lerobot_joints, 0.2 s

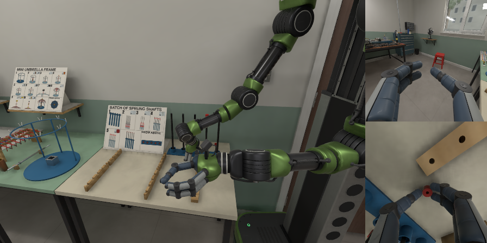R joints -13 25 45 -24 -102 -36, 523 -167 739, 0 -1 -100, 64 77 -1, 16, tips 0 -17 145, 12 16 146, -12 16 146. L joints 12 -13 109 66 -25 26, 604 332 1045, 87 49 -8, 49 -87 -3, 16, tips 0 17 146, 12 -16 147, -12 -16 146. Torso joints 699. Base. Camera 562 679 1364, 1 -92 -40, -100 -1 -2
{"right_j1.pos": -12.7, "right_j2.pos": 24.6, "right_j3.pos": 45.3, "right_j4.pos": -24.0, "right_j5.pos": -102.5, "right_j6.pos": -35.9, "right_grip.pos": 12, "right_thumb_x.pos": 0.0, "right_thumb_y.pos": -16.6, "right_thumb_z.pos": 145.0, "right_index_x.pos": 11.5, "right_index_y.pos": 16.2, "right_index_z.pos": 146.1, "right_middle_x.pos": -11.5, "right_middle_y.pos": 16.0, "right_middle_z.pos": 146.3, "left_j1.pos": 12.2, "left_j2.pos": -12.6, "left_j3.pos": 108.7, "left_j4.pos": 65.7, "left_j5.pos": -25.3, "left_j6.pos": 26.4, "left_grip.pos": 13, "left_thumb_x.pos": 0.0, "left_thumb_y.pos": 17.1, "left_thumb_z.pos": 145.7, "left_index_x.pos": 11.5, "left_index_y.pos": -16.0, "left_index_z.pos": 146.9, "left_middle_x.pos": -11.5, "left_middle_y.pos": -16.1, "left_middle_z.pos": 146.4, "t1.pos": 698.7, "forward.pos": 0.0, "left.pos": 0.0, "turn_left.pos": 0.0}

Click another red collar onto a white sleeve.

{"right_j1.pos": -12.7, "right_j2.pos": 24.4, "right_j3.pos": 45.9, "right_j4.pos": -24.0, "right_j5.pos": -102.8, "right_j6.pos": -36.1, "right_grip.pos": 7, "right_thumb_x.pos": 0.0, "right_thumb_y.pos": -12.7, "right_thumb_z.pos": 145.0, "right_index_x.pos": 11.5, "right_index_y.pos": 12.2, "right_index_z.pos": 146.1, "right_middle_x.pos": -11.5, "right_middle_y.pos": 12.1, "right_middle_z.pos": 146.3, "left_j1.pos": 12.2, "left_j2.pos": -12.6, "left_j3.pos": 108.7, "left_j4.pos": 65.7, "left_j5.pos": -25.3, "left_j6.pos": 26.4, "left_grip.pos": 13, "left_thumb_x.pos": 0.0, "left_thumb_y.pos": 17.2, "left_thumb_z.pos": 145.6, "left_index_x.pos": 11.5, "left_index_y.pos": -16.1, "left_index_z.pos": 146.9, "left_middle_x.pos": -11.5, "left_middle_y.pos": -15.4, "left_middle_z.pos": 146.1, "t1.pos": 698.7, "forward.pos": 0.0, "left.pos": -0.2, "turn_left.pos": 0.0}
